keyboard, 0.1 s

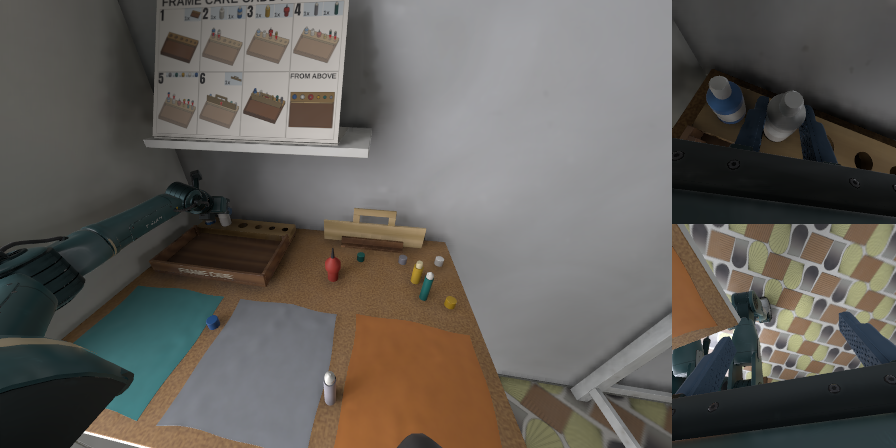R 405 292 17, -1 100 0, 95 1 -31, 110. L -391 384 672, -3 64 77, 100 1 3, 33. Base. Head 18 33. Camera 472, 0 55 84, 100 0 0

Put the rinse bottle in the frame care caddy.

L> f3 x6
